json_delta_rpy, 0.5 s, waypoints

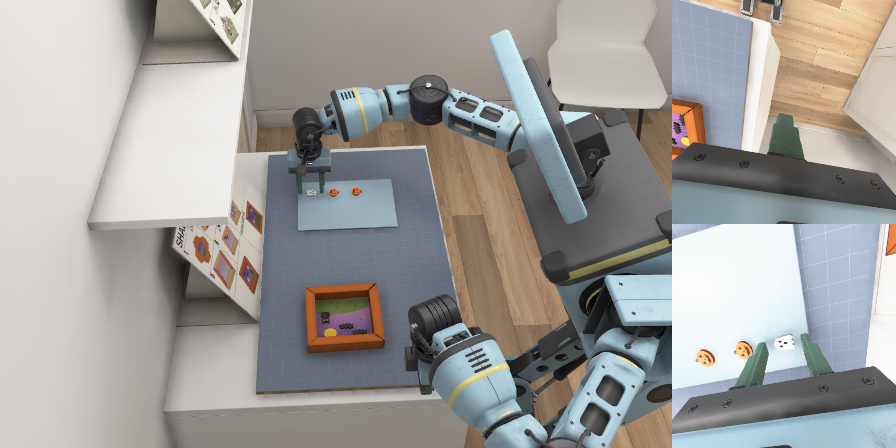R 629 -440 40, 1 0 -100, 100 1 1, 46. L 412 254 134, 1 0 -100, 0 100 0, 0. Base. Camera 580 979 1279, -1 -72 -70, -100 3 -2

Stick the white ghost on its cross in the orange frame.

{"right": {"position": {"x": 0.1, "y": 0.2, "z": -8.2}, "rotation": {"roll": 0.0, "pitch": -0.1, "yaw": 0.0}}, "left": {"position": {"x": 0.0, "y": 0.2, "z": 0.0}}, "base": {"forward": 0.0, "left": -0.2, "turn_left": 0.0}}
